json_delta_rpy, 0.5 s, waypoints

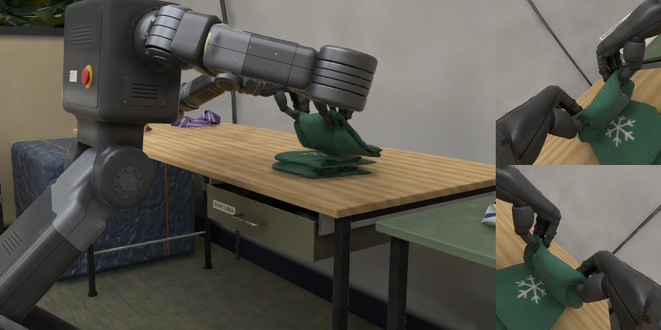R 499 -149 922, 48 20 -85, 79 32 52, 5, tips 14 39 123, 21 61 127, 3 58 126, -13 51 122, -27 51 109. L 500 -28 923, 48 -20 -85, -79 32 -52, 2, tips 17 -35 124, 22 -54 127, 4 -52 127, -12 -44 120, -27 -49 109. Base. Camera -448 -1191 1062, 55 82 -18, 83 -55 0

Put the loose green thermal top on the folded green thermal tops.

{"right": {"position": {"x": -19.1, "y": 0.1, "z": -19.3}, "rotation": {"roll": 1.0, "pitch": -2.2, "yaw": -0.5}, "grip": 0.00, "thumb": {"thumb_x": 7.0, "thumb_y": 40.2, "thumb_z": -24.0}, "index": {"index_x": -1.1, "index_y": -29.4, "index_z": -13.8}, "middle": {"middle_x": 1.8, "middle_y": -14.2, "middle_z": -7.4}, "ring": {"ring_x": 1.2, "ring_y": -6.7, "ring_z": -3.2}, "little": {"little_x": 0.1, "little_y": 0.0, "little_z": 0.0}}, "left": {"position": {"x": -20.2, "y": 0.3, "z": -19.7}, "rotation": {"roll": -0.7, "pitch": -1.8, "yaw": 0.0}, "grip": 0.00, "thumb": {"thumb_x": 4.0, "thumb_y": -43.4, "thumb_z": -24.7}, "index": {"index_x": -4.1, "index_y": 30.2, "index_z": -15.7}, "middle": {"middle_x": 1.9, "middle_y": 14.8, "middle_z": -8.7}, "ring": {"ring_x": 0.4, "ring_y": 2.1, "ring_z": -1.2}, "little": {"little_x": 0.0, "little_y": -0.7, "little_z": 0.0}}, "base": {"forward": 0.1, "left": 0.2, "turn_left": 0.0}}
